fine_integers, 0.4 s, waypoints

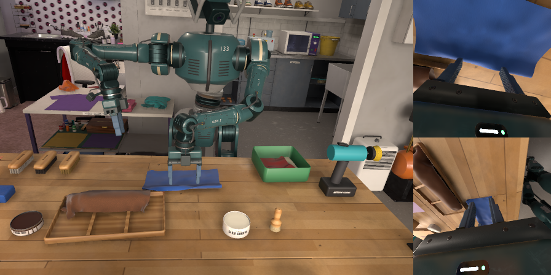R 406 -322 172, 17 18 -97, -99 0 -17, 30. L 512 -82 39, 8 1 -100, -11 99 0, 84. Base. Camera 1352 -60 604, -90 5 -43, 3 100 6
40632,-32180,17203,-20595,20338,61,3032,51205,-8197,3900,-1628,30521,52,8413,0,0,0

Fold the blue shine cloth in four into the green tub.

40650,-32177,17206,-20594,20339,63,3032,51215,-8187,2082,-1623,30527,58,8413,-1,-25,0
